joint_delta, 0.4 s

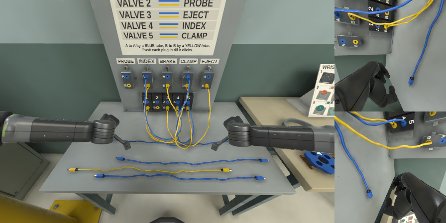R joints 102 55 -122 119 25 -81 55, 497 -347 83, 15 -68 -72, 98 20 1, 14, tips 17 27 107, 17 67 108, 6 44 74, -10 40 66, -21 39 59. L joints 107 49 -126 120 30 -80 58, 501 304 93, 18 66 -73, -97 26 0, 13, tips 17 -27 106, 17 -67 108, 6 -43 75, -10 -40 66, -21 -39 60. Torso joints 263. Base. Head 0 38. Camera 111 0 561, 75 0 -66, 0 -100 0

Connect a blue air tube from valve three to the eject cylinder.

R444453497436509439572501t500500500i500501500m500500499r500500500l500500500 L424446497413496434582499t500500500i500500500m500500500l500500500 B500500500
